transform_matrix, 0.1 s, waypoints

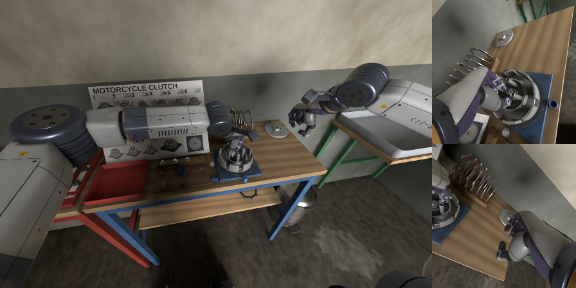R 510 -371 993, 0 0 -100, 100 0 0, 15, tips 17 26 106, 18 68 108, 6 43 74, -9 40 66, -21 39 59. L 539 -162 902, 0 0 -100, -71 70 0, 8, tips 15 -31 124, 16 -64 124, 6 -44 67, -10 -41 60, -21 -40 54. Base. Camera 133 -15 1307, 75 -13 -65, -18 -98 0
right matrix: -0.002 1.000 0.002 0.510 1.000 0.002 -0.001 -0.371 -0.001 0.002 -1.000 0.993; gripper: 0.015; thumb: 0.017 0.026 0.106; index: 0.018 0.068 0.108; middle: 0.006 0.043 0.074; ring: -0.009 0.040 0.066; little: -0.021 0.039 0.059
left matrix: -0.702 -0.712 0.004 0.539 -0.712 0.702 0.004 -0.162 -0.006 0.000 -1.000 0.902; gripper: 0.008; thumb: 0.015 -0.031 0.124; index: 0.016 -0.064 0.124; middle: 0.006 -0.044 0.067; ring: -0.010 -0.041 0.060; little: -0.021 -0.040 0.054
base: 0.000 0.000 0.000

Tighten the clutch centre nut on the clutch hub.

right matrix: -0.002 1.000 0.001 0.510 1.000 0.002 -0.001 -0.371 -0.001 0.001 -1.000 0.993; gripper: 0.016; thumb: 0.017 0.025 0.107; ring: -0.010 0.040 0.065
left matrix: -0.600 -0.800 -0.003 0.535 -0.800 0.600 -0.005 -0.165 0.006 -0.001 -1.000 0.902; gripper: 0.009; thumb: 0.015 -0.028 0.124; index: 0.015 -0.066 0.125; middle: 0.006 -0.044 0.071; ring: -0.010 -0.041 0.063; little: -0.021 -0.040 0.056
